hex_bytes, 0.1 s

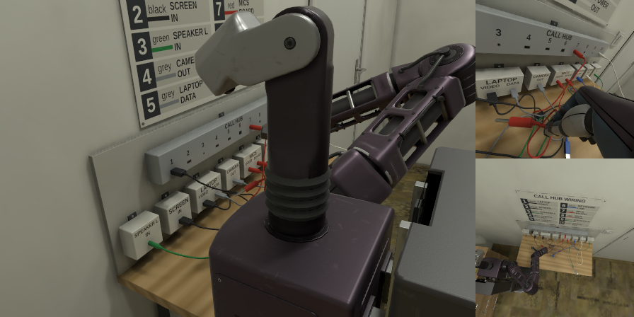R 59 393 799, -33 94 0, -3 -1 100, 0, tips 13 36 106, 14 43 106, 5 38 53, -8 36 47, -18 35 43. Base. Camera 1422, -2 40 92, 100 5 0

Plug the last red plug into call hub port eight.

79E8317697D780D881FFF800800800800800800800800800800800800800800800800800800
